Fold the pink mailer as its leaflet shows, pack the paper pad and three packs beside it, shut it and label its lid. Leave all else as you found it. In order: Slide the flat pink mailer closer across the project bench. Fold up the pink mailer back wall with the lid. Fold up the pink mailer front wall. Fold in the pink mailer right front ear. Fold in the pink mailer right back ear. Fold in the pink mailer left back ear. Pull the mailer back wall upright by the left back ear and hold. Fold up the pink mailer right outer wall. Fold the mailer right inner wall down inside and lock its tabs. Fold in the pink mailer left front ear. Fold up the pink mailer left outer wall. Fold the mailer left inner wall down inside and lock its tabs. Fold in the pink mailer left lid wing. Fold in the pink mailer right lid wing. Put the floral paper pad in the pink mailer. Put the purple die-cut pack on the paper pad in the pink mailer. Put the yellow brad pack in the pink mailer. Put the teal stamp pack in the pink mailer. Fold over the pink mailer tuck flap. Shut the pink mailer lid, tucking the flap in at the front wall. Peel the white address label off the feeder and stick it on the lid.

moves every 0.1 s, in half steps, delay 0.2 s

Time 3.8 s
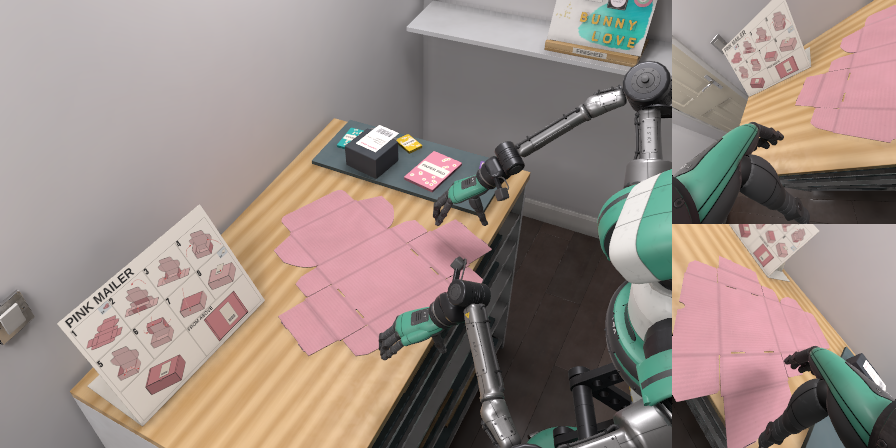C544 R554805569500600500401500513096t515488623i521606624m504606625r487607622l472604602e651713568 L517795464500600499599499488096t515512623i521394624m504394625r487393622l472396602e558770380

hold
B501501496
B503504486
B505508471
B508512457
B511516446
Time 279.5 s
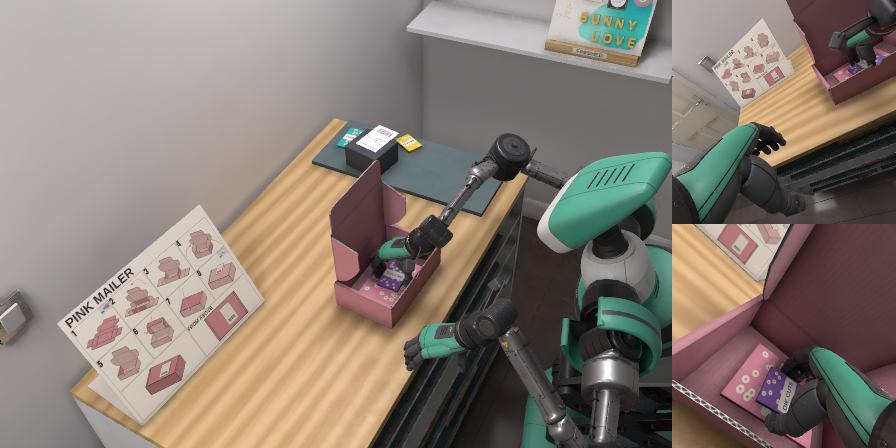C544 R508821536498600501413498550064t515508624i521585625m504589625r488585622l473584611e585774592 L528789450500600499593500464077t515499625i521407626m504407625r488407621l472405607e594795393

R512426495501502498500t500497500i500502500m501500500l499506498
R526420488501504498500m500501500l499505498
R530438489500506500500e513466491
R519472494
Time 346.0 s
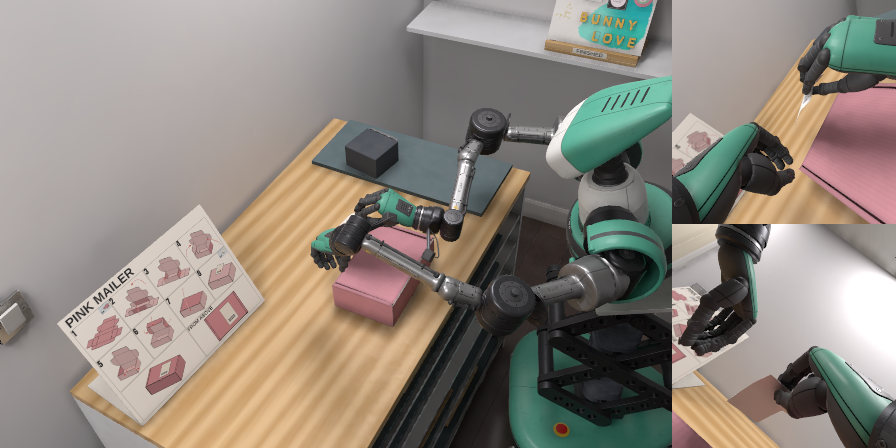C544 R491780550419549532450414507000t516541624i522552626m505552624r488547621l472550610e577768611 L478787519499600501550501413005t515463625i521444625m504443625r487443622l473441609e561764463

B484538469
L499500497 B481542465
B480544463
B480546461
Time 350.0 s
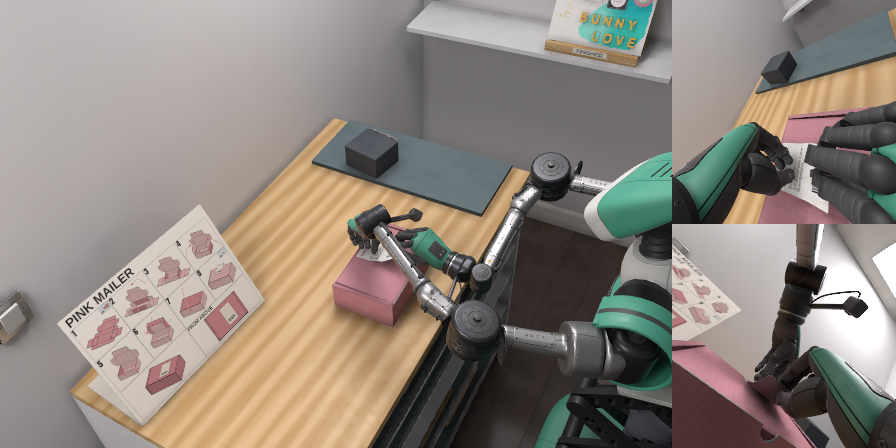C544 R511800540432549554455413521000t516541624i522551625m505552624r488547621l472550610e609777575 L497804548500600501519501402004t515462625i521444625m504443625r487443622l473441609e545769454

hold
L502502501
L502508501
L501512498
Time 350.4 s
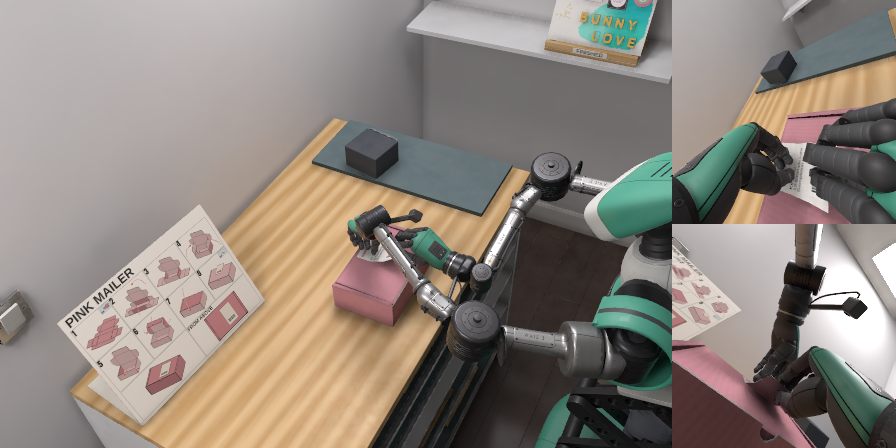C544 R511800540432549554455413521000t516540624i522551625m505552624r488547621l472550610e609777575 L498805548500600501519501402004t515462625i521444625m504443625r487443622l473441609e545769454

Ri498493497 L501514498t501501500
hold
L500512500t502504501
hold
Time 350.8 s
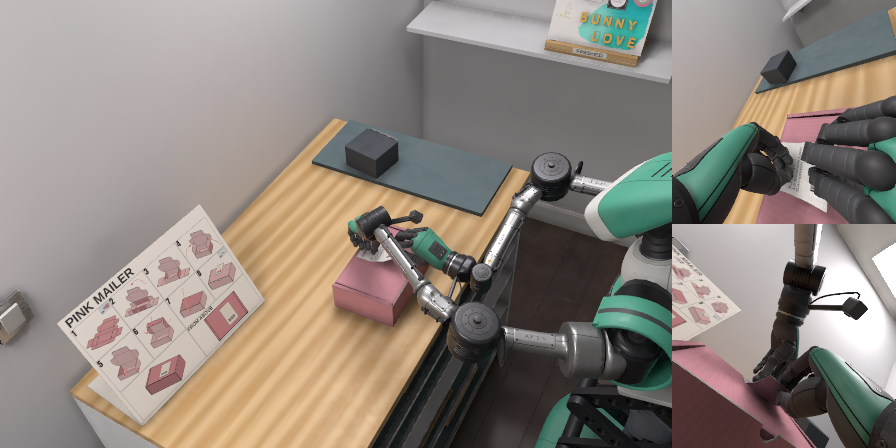C544 R511800540432549554455413521000t516540624i521551625m505552624r488547621l472550610e609777575 L498805547499600502519502402002t514460623i521444625m504443625r487443622l473441609e545770453

L500514500498502499500t503505501
hold
Lt503505502
Lt502504501
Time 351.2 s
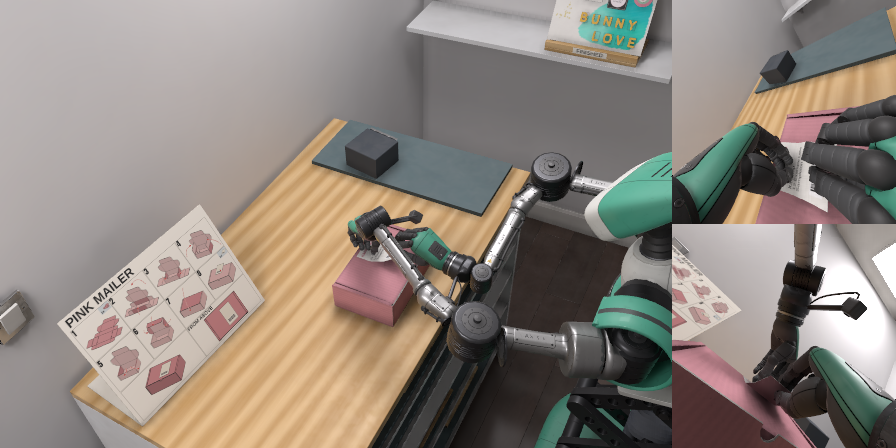C544 R512800540432549554455413521000t516540624i520551625m505552624r488547621l472550610e609777575 L498805548500600501518501402002t514461623i521444625m504443625r487443622l473441609e545770454

Lt502499500i500503499m500501499
Lt502494498i499505498m500503499
Lt502492498i499505498
Lt502492498i500504499
Rt500505499i500497499m500498499 Li500502499
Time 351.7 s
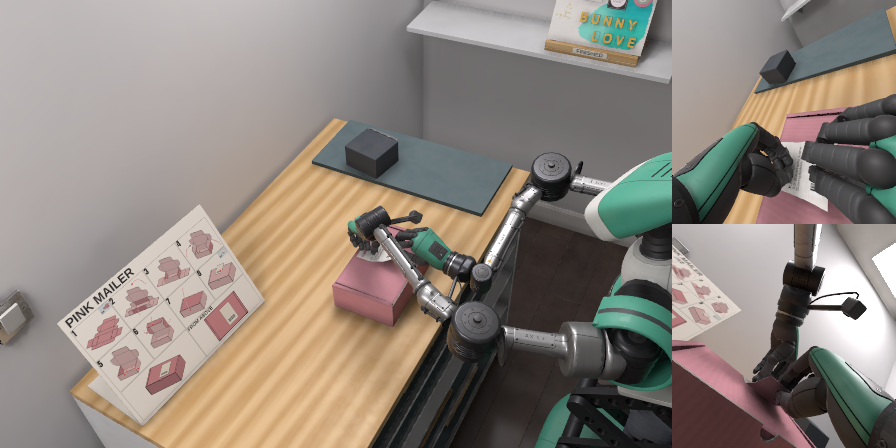C544 R512800540432549554455413521000t516540624i520551625m505552624r488547621l472550610e609777575 L498805547500600501518501402000t514459623i521447624m504445624r487443622l473441609e545770454

R501498498t501500500i500499500m500500501 Lt502495499i500502500
R501496498t500499500i500501500m500501500r500501500l500501500 Lt502497499i499500500
R501496498t500498500i500501500m500502500r500502500l500502500 L501512503t502500500i500499501m500499501
R501496498t500498500i500503500m500503500r500503500l500503500 Lt502501501i500498501m500498501
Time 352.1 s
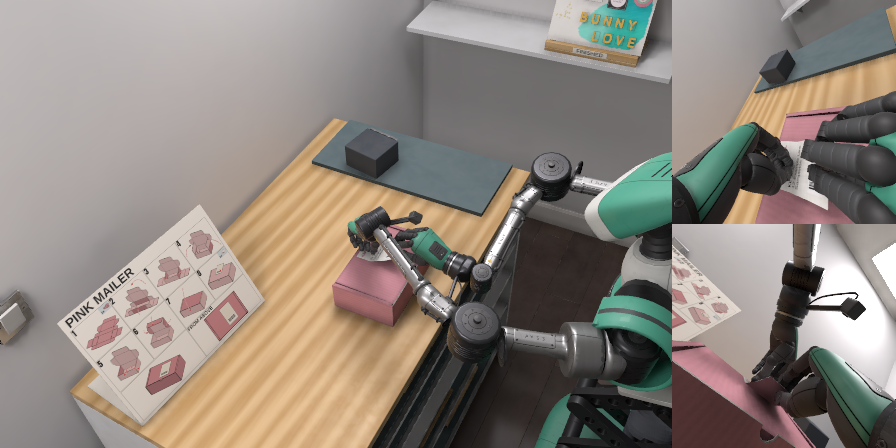C544 R512799540432549554455413521000t516539624i521552626m505552625r488547621l472550610e609777575 L498805547500600501518501402000t514457623i521448624m504447624r487443622l473441609e545770454

R501494498500498500500t500498499i500503500m500503500r500504500l500504500 Lt502502501
R506494496t500493499i500510500m500508500r500511500l500511500 Li500497501
R513496493t500493499r500508500l500512500 Lt502502501
R522496488t499494499m500506500r500510501l500508500e502490501 Lt501502501m500498501
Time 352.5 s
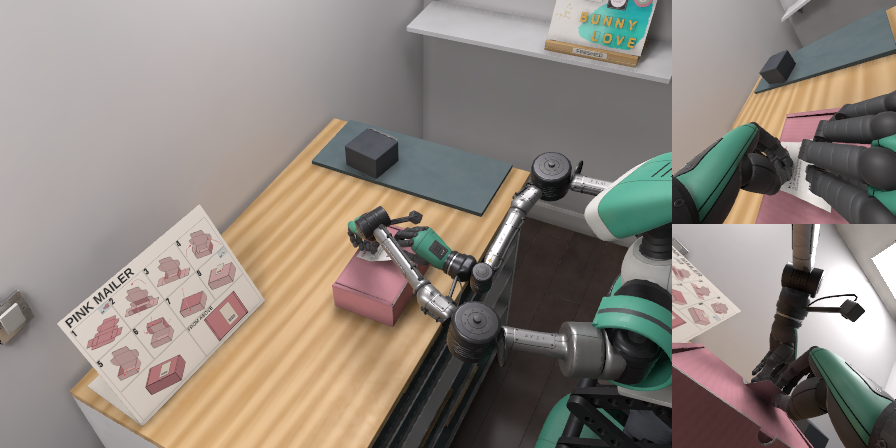C544 R512799540431549554455413521009t516533624i521557625m505557625r488553621l472556610e609777575 L498805548500600501518501402000t514459623i521447625m504446624r487443622l473441609e545770454

R528496485t498497499l500505500
R535496480m499501501 Li500498500
R538498479t497500500r499502500
R542500479496492500500t496502500 Lt497501500
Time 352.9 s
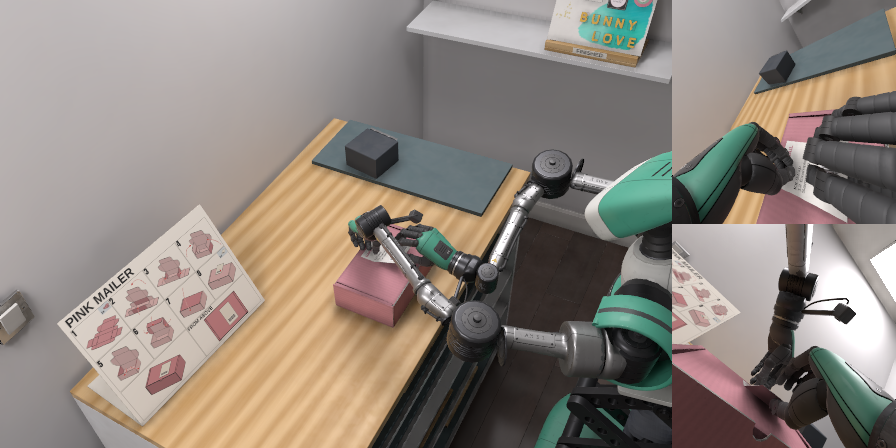C544 R516798538431549554455413521022t517526624i521563625m505563625r488563622l473565610e610776576 L498805548500600501518501402000t518460624i521446625m504445625r487443622l473441609e545770454

R547506479489480504500e520498535
R552510481486472506500t499503500e530500547 Lt497504501
R551512483483470507500t501503500e536504549 Lt496504501
R539510486487476504500e528504537 Lt496505501
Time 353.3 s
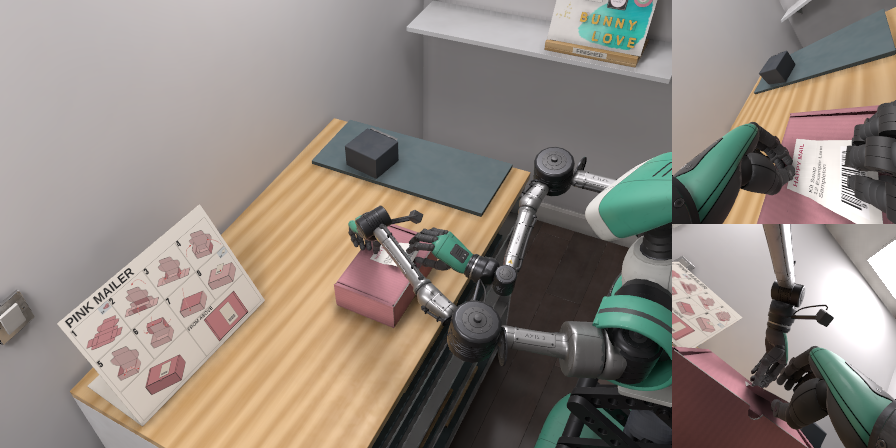C544 R525799533425549544455413520021t513528624i521563625m504563626r487564622l473566610e614776582 L498805548500600501518501402000t518459623i521444625m504444625r487443622l473441609e545770454

R517506493493488501500 Lt495506502m499498501
hold
R496502500 Lt495507502
R496502500500500500500
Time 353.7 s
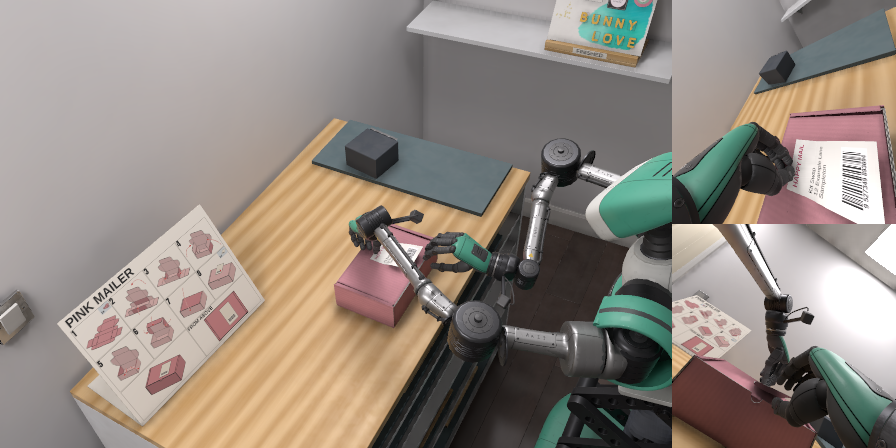C544 R532800530418550530455413521018t514530624i521563625m504563626r487564622l473566610e617776587 L498805548500600501518501402000t517460624i521444625m504444625r487443622l473441609e545770454

R497502501 Lt494508501
hold
R497510496500502500500 L496510498t494509501m501498500
R498526490500506500500 L498502499
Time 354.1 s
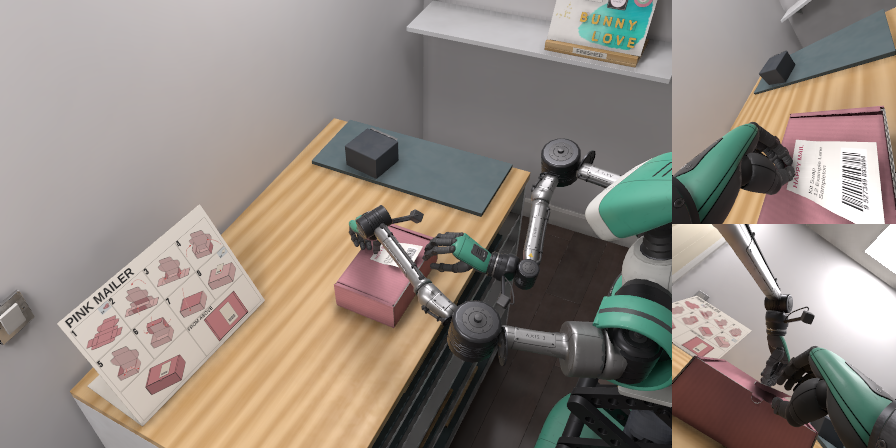C544 R532800530418550529455413521018t514530624i521563625m504563626r487564622l473566610e617777587 L498805548500600501518501402002t516461624i521444625m503444625r487443622l473441609e545770454

R499538488500508500500 L504496500t496507502
R500542491e486520479 L514494498m500501500
R499540497500502500500 L523494498
R497536501 L529496501t503496499
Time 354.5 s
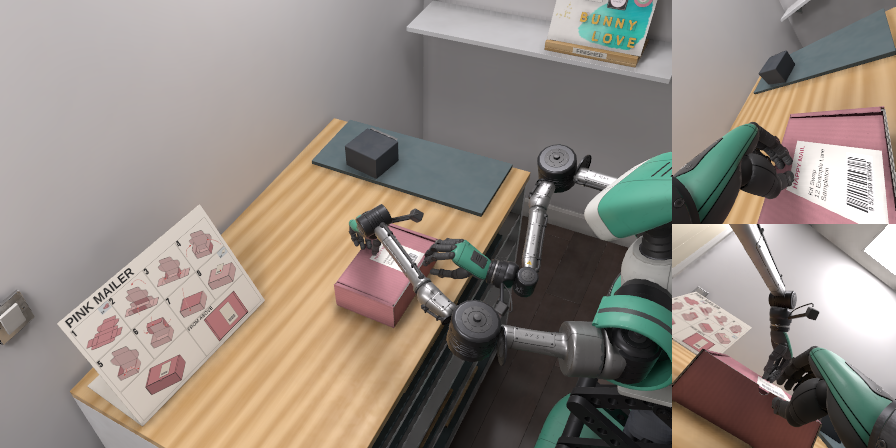C544 R532807528420550532455413523018t514530624i521563625m504563626r487564622l473566610e614781583 L499805548500600501518501402010t511468625i521444625m504442625r487443622l473441609e545769453

R493528505 L524502501t504494499
R487516507 L517506497
R488506505 L511508496
hold
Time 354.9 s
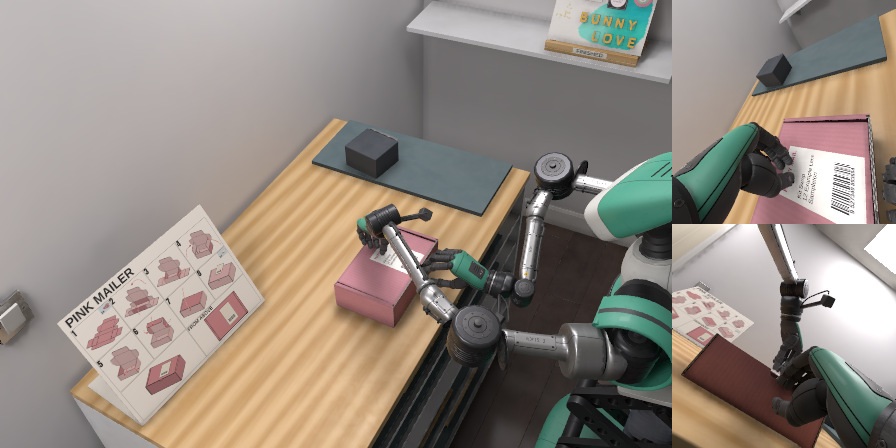C544 R530813529420550533456413523018t514530624i521563625m504563626r487564622l473566610e614784582 L504805548499600501518501402006t514464625i521444625m504443625r487443622l473441609e545769450

hold
Rm501502500 Lt501500500
hold
hold
Rm500502501
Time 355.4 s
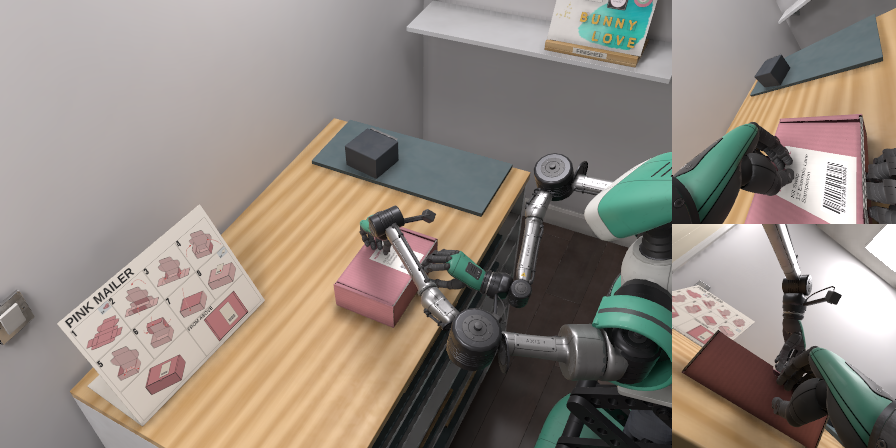C544 R529814529420550533456413523018t514530624i521563625m504563625r487564622l473566610e614784582 L505805547500600501518501402004t514462624i521444625m504443625r487443622l473441609e545770449

L500504500t502501500
Rm500502501
L505504498
Rm500503501 L517504493
Rm499503501 L525504486
L526504484
L526504484
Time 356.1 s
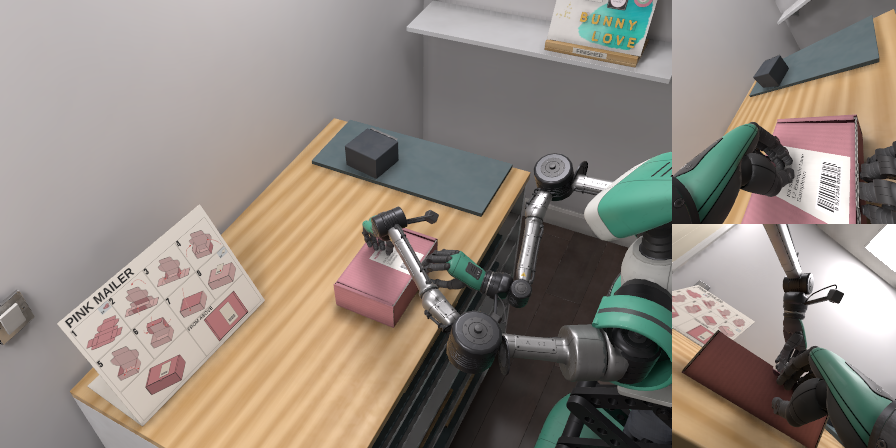C544 R529814529420550533456413523018t514530624i521563625m504563625r487564622l473566610e614784582 L508805546499600501518501402003t515462624i521444625m504444625r487443622l473441609e545770446

L528504485
R499500502 L528504485t501502501
L526504484
L526504484t501503501
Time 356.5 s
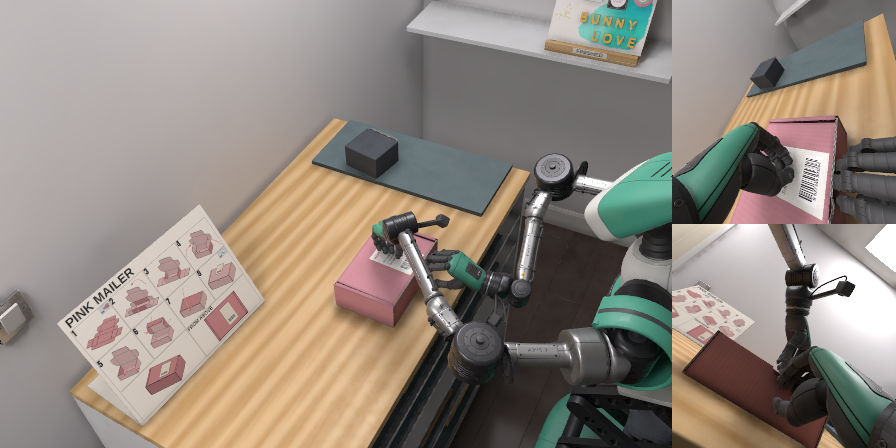C544 R529814529420550533456413523018t514530624i521563625m504563625r487564622l473566610e614784582 L514805543499600501518501402003t515461624i521444625m504444625r487443622l473441609e545770440

L528504485
L528504485t501504501
Rm500503501 L527504487
L522504488
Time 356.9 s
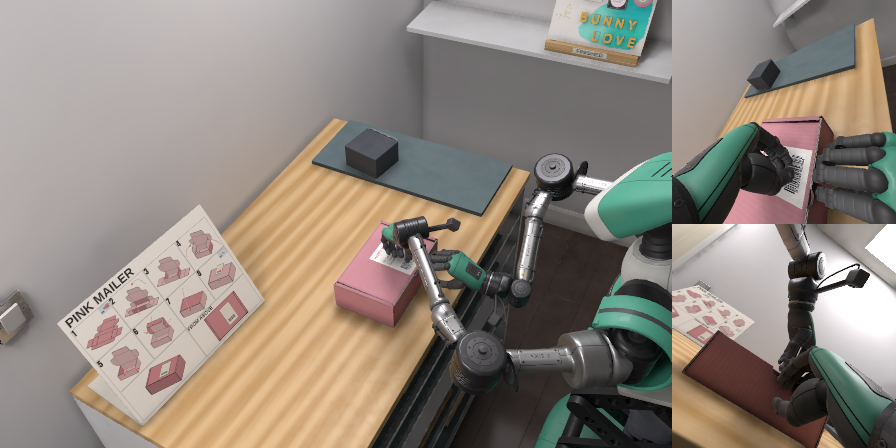C544 R529814529420550533456413523018t514530624i521563625m504563625r487564622l473566610e614784582 L519806539499600501518501402003t515462624i521444625m504443625r487443622l473441609e545770435

hold
Lt501504501
Rm500503502 Lt500504501
hold
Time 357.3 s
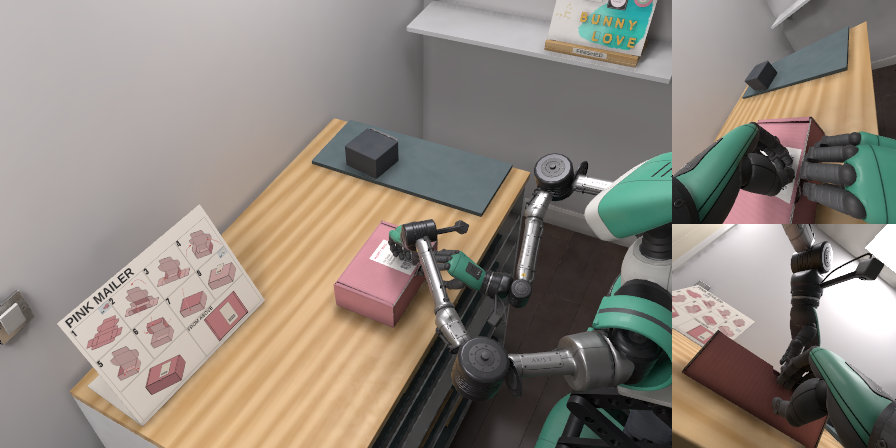C544 R529814529420550533456413523018t514530624i521563625m504563625r487564622l473566610e614784582 L522806538500600501518501402004t515463624i521444625m504443625r487443622l473441609e545770433

hold
Rm500504501 L493492505
L482482513
L467482530t500499500
L457490545
Rm500501500 L450496551t500497499
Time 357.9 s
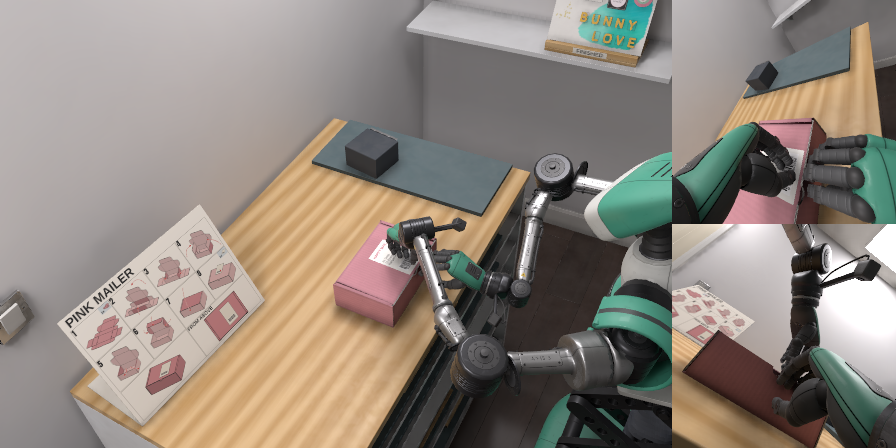C544 R529814529420550533456413523019t514530624i521563625m504565626r487564622l473566610e614784582 L519803540500600501518501402007t515466625i521444625m504443625r487443622l473441609e545770438

L448498550
Rm500499500 L452500545e506494568
L460502540
L477506524
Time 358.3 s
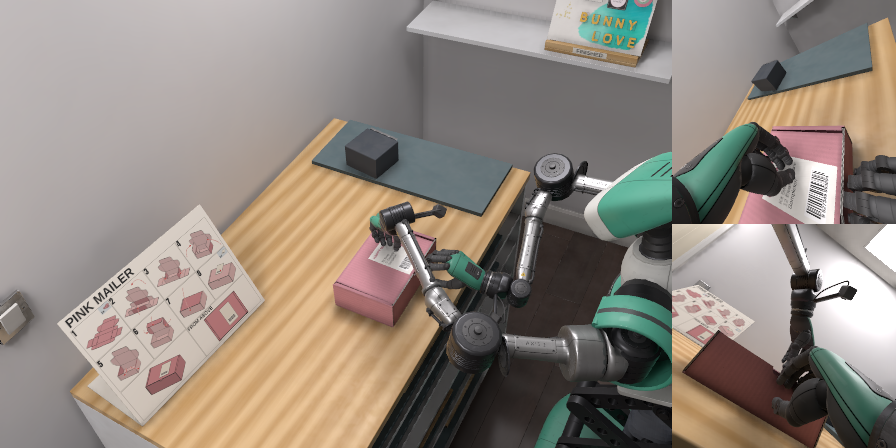C544 R529814529420550533456413523019t514530624i521563625m504565626r487564622l473566610e614784582 L509803551501600501518500402004t515462624i521444625m504443625r487443622l473441609e545769453

Rm500499499 L497516505
L513512491
L526506484
L531502482
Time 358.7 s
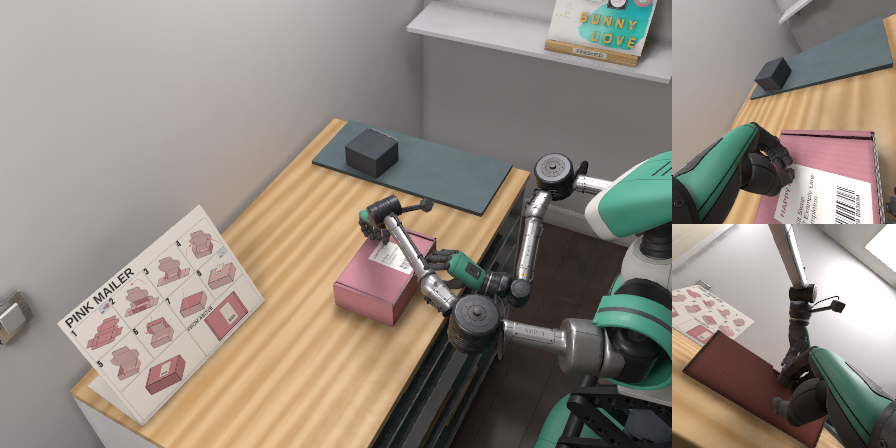C544 R529814530420550533455413523018t514530624i521563625m504564625r487564622l473566610e614784582 L505805555500600501518501402004t515462624i521444625m504443625r487443622l473441609e546770456

L531502482
L531502482
L531504482t500501501
L532504480t500502501e499496466
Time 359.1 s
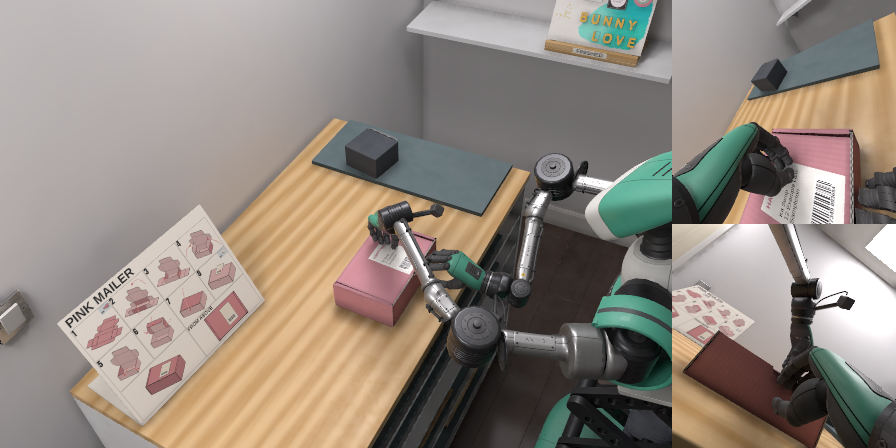C544 R529814529420550533456413523018t514530624i521563625m504564625r487564622l473566610e614784582 L511805551499600501518501402003t515462624i521444625m504443625r487443622l473441609e545770448

L532504480e500494469
L533504483e501496471
L533504483t501504501
L529502483t501504501
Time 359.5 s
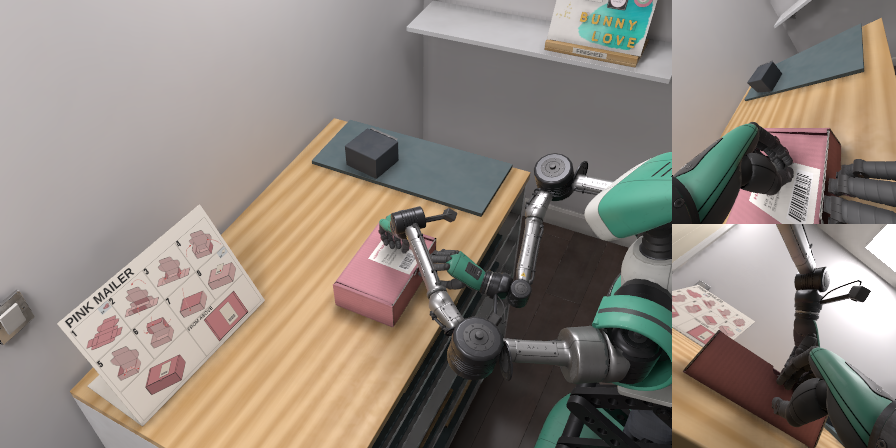C544 R529814529420550533455413523018t514530624i521563625m504564625r487564622l473566610e614784582 L518805547499600501518501402002t514461624i521444625m504443625r487443622l473441609e545769442

L523498485
L505490491t501504501
L479480496
L454482502t500499500
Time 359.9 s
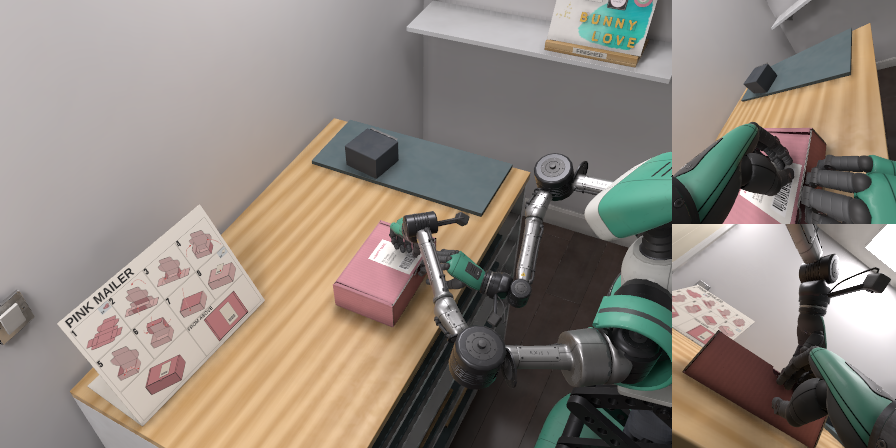C544 R529814529420550533455413523018t514530624i521563625m504564625r487564622l473566610e614784582 L524805544500600501518501402005t515464625i521444625m504443625r487443622l473441609e545769438

L436492502
L429500502
L428498501
L430498501
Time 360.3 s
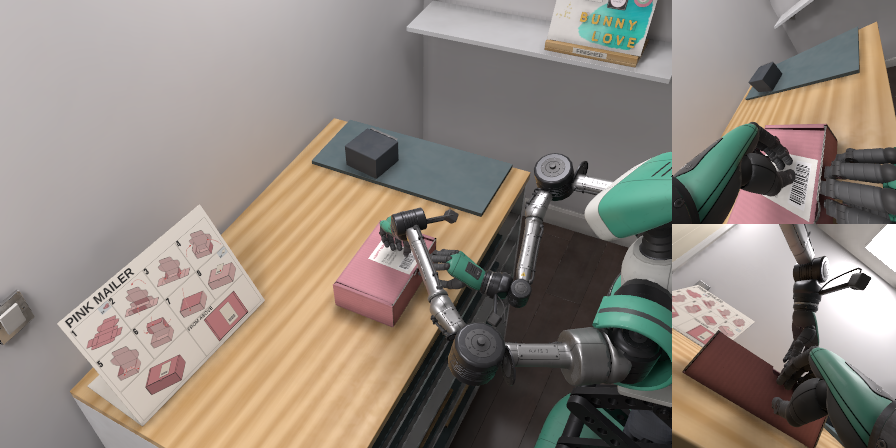C544 R529814529420550533456413523018t514530624i521563625m504564625r487564622l473566610e614784582 L513803544500600501518501402005t515464625i521444625m504443625r487443622l473441609e545770443

L439500501
L463508502
L487516498e501500503
L508512493
